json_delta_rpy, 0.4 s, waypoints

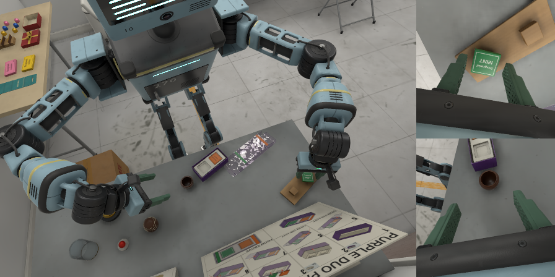R 501 -199 123, -20 66 -72, 96 27 -1, 76. L 636 272 37, 0 -1 -100, -47 -88 0, 52. Camera 807 -90 785, -51 13 -85, 38 92 -9

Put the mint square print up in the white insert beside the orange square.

{"left": {"position": {"x": 0.1, "y": 0.0, "z": -1.8}, "rotation": {"roll": 0.0, "pitch": -0.1, "yaw": 0.1}, "grip": 0.28}}
